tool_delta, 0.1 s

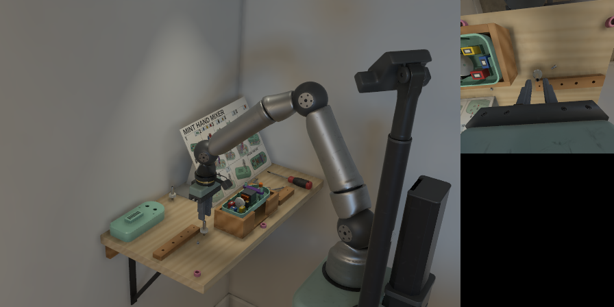R -43 998 1562, 0 100 0, -56 0 -83, 23. Base. Camera 1080, 2 44 90, 100 -4 0

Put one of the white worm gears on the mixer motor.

R501500511499501500500 B500500500
